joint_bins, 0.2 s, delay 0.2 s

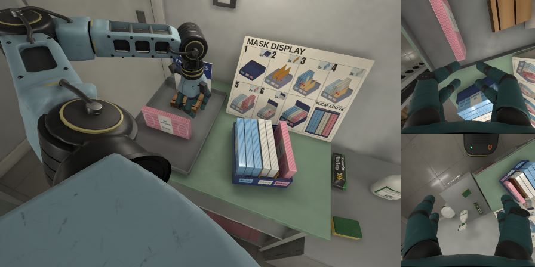R joints 133 41 -109 98 -58 96 144, 440 -164 406, 0 0 -100, 0 100 0, 112, tips 19 -66 131, 19 66 131, -19 66 131, -19 -66 131. L joints 63 97 -74 121 -93 80 34, 353 414 167, 0 0 -100, 99 16 0, 27, tips 19 22 131, 19 -22 131, -19 -22 131, -19 22 131. Torso joints 766. Base. Head 51 54. Camera 98 58 636, 36 45 -81, 78 -62 0

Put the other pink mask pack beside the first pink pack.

128 128 128 128 128 128 128 255 128 128 128 128 128 128 128 128 128 128 128 128 123 142 118 119 133 115 126 63 128 128 128 128 128 128 128 128 128 128 128 128 128 128 128 128 128 128
